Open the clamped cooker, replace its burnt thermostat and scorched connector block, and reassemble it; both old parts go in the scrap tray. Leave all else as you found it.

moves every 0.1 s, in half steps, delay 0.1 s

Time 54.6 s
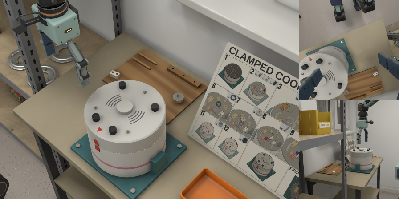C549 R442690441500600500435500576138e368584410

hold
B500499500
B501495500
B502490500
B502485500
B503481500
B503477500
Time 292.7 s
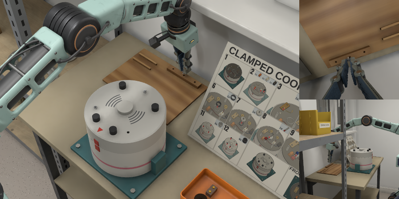C549 R520741493513598512431500572008e454645424

R463424430499432502500
R463428425499430502500
R465432426497432501500
R465432426497434503500
R463430425497432503500
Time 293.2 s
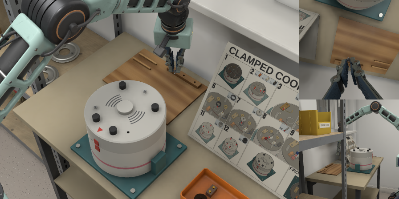C549 R510721473504598518401501515008e453618404

R465432426499432502500
R463432423499430502500
R463434423497432501500
R467450427497432503500
R466468429497432503500
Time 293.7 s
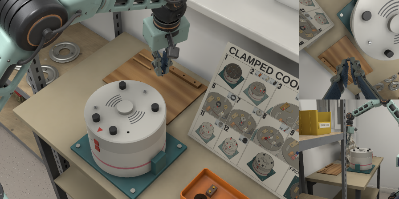C549 R500702453493598516412502452008e448603384

R462484421499432504500
R456492408499430502500
R456498404499432502500
R454500403499432502500
R454502403497432501500
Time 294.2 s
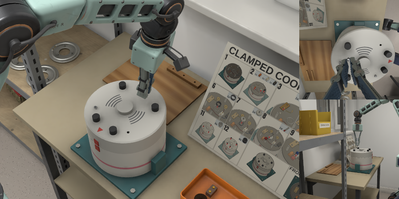C549 R488699429484598508459501409008e441595370

R457504406498432499500
R465512424497434501500
R473518444499438502500
R485516469499462502500
R495508490
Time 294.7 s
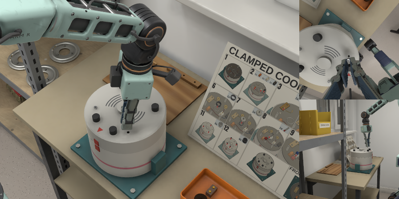C549 R478702408483598497518501402008e431590362

R501502498498498499500
hold
R500500500500500500500
hold
hold
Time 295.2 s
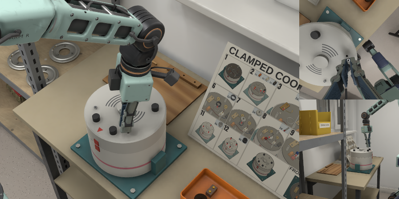C549 R478703408483598496520500402008e431590362

R499504502
R499510504
R498512506
R499512504
R499512502
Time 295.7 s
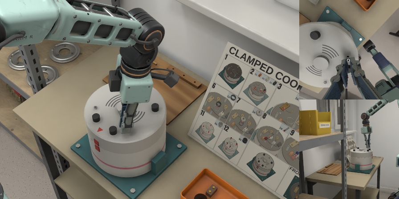C549 R478705408483598496520500402008e432590362

R500510500
R500508500
R500508500
R500506500
hold
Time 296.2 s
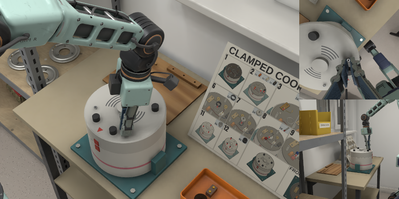C549 R478707409483598496520500402008e434591362

hold
R500502500500500500510
R500502500500500500507
hold
hold
R500500500502500494500
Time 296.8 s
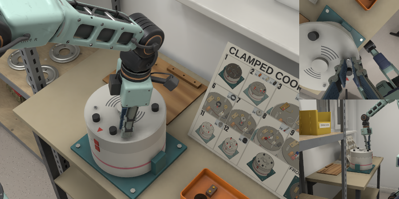C549 R478708409483598496520500402015e434591362

R502500501503500486500
R504500501503500480500
R506502502504500476500
R504502499504500482500
R501500498503500492500
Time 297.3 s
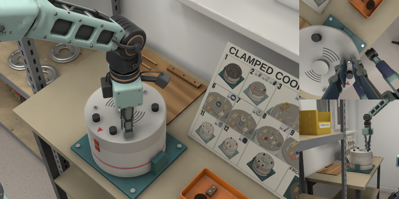C549 R479708409498600499520500402015e426588363

hold
hold
R502500501
R502500501500508500485
R501500498500544500500
R500500500500582500500
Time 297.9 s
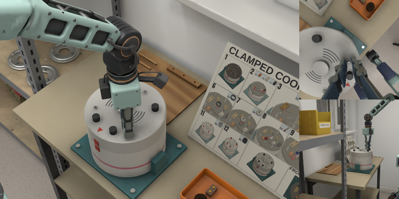C549 R479708409500600500518500402015e424587363

R501500498500600500500
R501500498500604500500
R501500498500602500500
R500500500500602500500
R500500500500604500500
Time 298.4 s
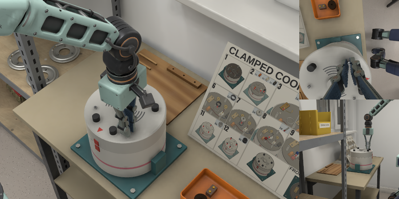C549 R479708409500600500434500425007e422586366

R500500500500602500500
R500500500500602500500
R501500498500606500500
R501500498500602500500
R503500499500604500500
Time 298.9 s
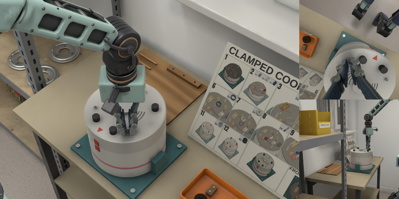C549 R479708409500600500401500513007e420586368

R503500499500602500500
R503500499500606500500
R503500499500604500500
R503500499500604500500
R503500499500604500500
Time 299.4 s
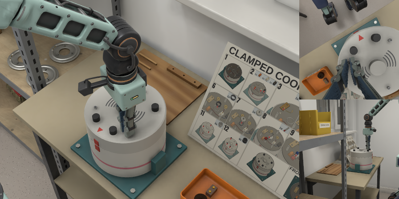C549 R479708409500600500456500590007e419586370

R503500499500602500500
R503500499500604500500
R503500499500604500500
R501500498501604498500
R501500498499602497500
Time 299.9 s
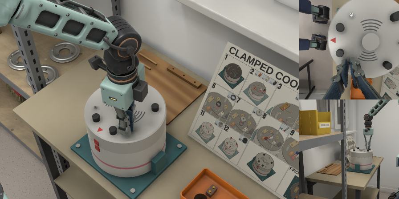C549 R479708409499600500552500586007e419586372

R501500498500604500500e500500500
R501500496500604500500
R501500496500604500500
R501500498500604500500
R501500498500602500500
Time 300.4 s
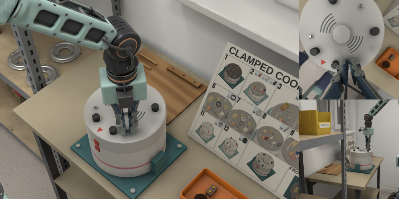C549 R479708409500600500600500504007e418586373

R501500498500596500500
R501500498498558499500
R501500498498520499500
R501500498500504500500
hold
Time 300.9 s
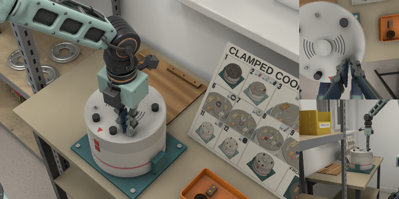C549 R479708409500600500581500442008e417586375

hold
R501500498498454499510
R501500498498408499507
R501500498500392500500
R500500500499392502500
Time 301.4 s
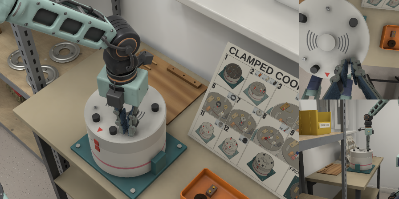C549 R479708409500600500596500471014e417586374

R499500502500394500500
R499500502500396500500
R498500499500394500500
R500500500500396500500
R500500500500394500500
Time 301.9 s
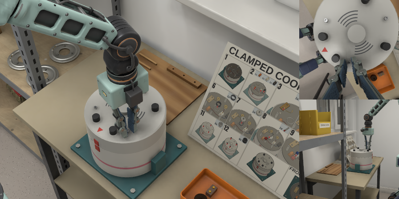C549 R479708409500600500576500566015e418586373

R500500500500396500500
R500500500500394500500
R500500500498394499500
R500500500498394499500e508500488
R500500500500394500500
